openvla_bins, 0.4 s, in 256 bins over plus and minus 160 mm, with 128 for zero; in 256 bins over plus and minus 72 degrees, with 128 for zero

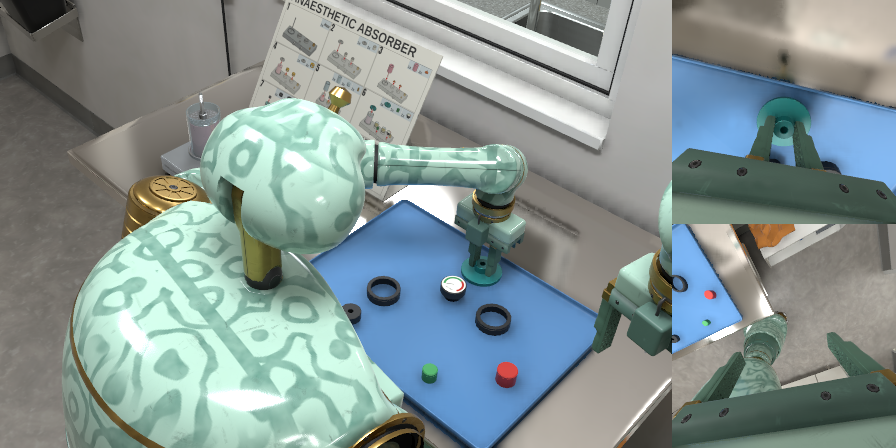R 311 154 785, 0 76 66, 55 55 -63, 110. L 258 70 1392, 0 76 66, 70 47 -54, 25. Base. Camera 993, 0 -75 -66

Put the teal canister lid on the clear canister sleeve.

128 128 128 128 128 128 255 94 87 119 128 128 128 31 128 128 128
